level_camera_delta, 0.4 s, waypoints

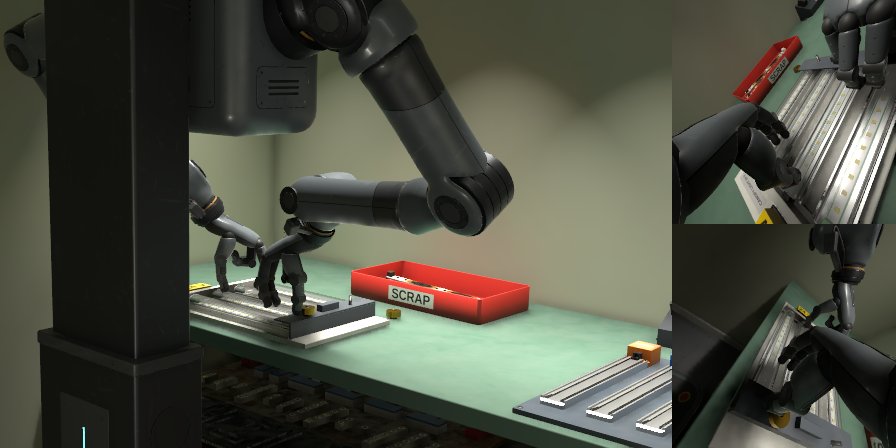R -81 411 1651, 1 100 1, -70 0 72, 51, tips 20 8 124, 26 76 125, 6 76 125, -13 40 67. L -166 418 1813, 1 100 -1, -95 1 -32, 49, tips 17 -14 124, 26 -79 125, 6 -79 124, -13 -40 67. Base. Camera 1331, 0 16 99, 100 -2 0

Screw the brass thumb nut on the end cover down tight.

R534500519500500500488t494512499i500500500m500501500r500500500 L501508500498500501507t501498499i500500500m500483503r500500500 B500500501
